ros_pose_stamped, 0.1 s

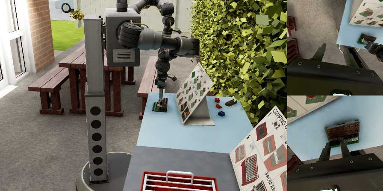R 313 47 73, 0 0 -100, -29 -96 0, 31. L 395 300 318, 0 0 -100, -28 -96 0, 57. Base. Camera -80 -1591 804, 15 90 -40, 99 -15 3
right_pose: {position: {x: 0.3132, y: 0.0471, z: 0.0734}, orientation: {x: -0.989, y: 0.146, z: -0.001, w: 0.001}}
right_gripper: {position: 0.0312}
left_pose: {position: {x: 0.3955, y: 0.3002, z: 0.3178}, orientation: {x: -0.990, y: 0.142, z: -0.002, w: 0.000}}
left_gripper: {position: 0.0566}
base: {forward: 0.0000, left: 0.0000, turn_left: 0.000}

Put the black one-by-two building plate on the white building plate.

right_pose: {position: {x: 0.3160, y: 0.0458, z: 0.0640}, orientation: {x: -0.990, y: 0.142, z: -0.001, w: 0.001}}
right_gripper: {position: 0.0000}
left_pose: {position: {x: 0.3955, y: 0.3001, z: 0.3177}, orientation: {x: -0.990, y: 0.142, z: -0.002, w: 0.001}}
